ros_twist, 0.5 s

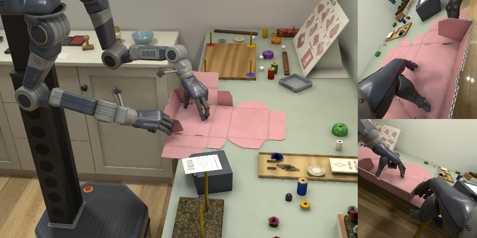R 395 -138 42, 26 44 -86, 94 8 33, 43, tips 15 18 124, 20 75 125, 4 76 125, -12 77 122, -27 79 109. L 499 27 15, 3 -1 -100, -72 69 -3, 96, tips 15 13 123, 24 -106 124, 7 -104 125, -10 -40 66, -22 -39 59. Base. Camera 702 -1519 978, -14 83 -54, 99 14 -4

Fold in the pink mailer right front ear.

right_twist: {linear: {x: 0.001, y: 0.067, z: 0.001}, angular: {x: 0.00, y: 0.00, z: 0.00}}
right_gripper: {position: 0.025}
right_thumb: {thumb_x: 0.002, thumb_y: 0.024, thumb_z: -0.003}
right_index: {index_x: -0.001, index_y: -0.017, index_z: -0.001}
right_middle: {middle_x: 0.000, middle_y: -0.008, middle_z: -0.001}
right_ring: {ring_x: 0.000, ring_y: -0.014, ring_z: 0.000}
right_little: {little_x: 0.000, little_y: -0.014, little_z: 0.000}
left_twist: {linear: {x: 0.000, y: 0.001, z: 0.000}, angular: {x: 0.00, y: 0.00, z: 0.00}}
left_gripper: {position: 0.096}
left_thumb: {thumb_x: 0.002, thumb_y: -0.001, thumb_z: 0.002}
left_index: {index_x: 0.000, index_y: 0.000, index_z: 0.000}
left_middle: {middle_x: 0.000, middle_y: -0.005, middle_z: 0.001}
left_ring: {ring_x: 0.000, ring_y: 0.000, ring_z: 0.000}
left_little: {little_x: 0.000, little_y: 0.000, little_z: 0.000}
cmd_vel: {linear: {x: 0.000, y: 0.000}, angular: {z: 0.000}}
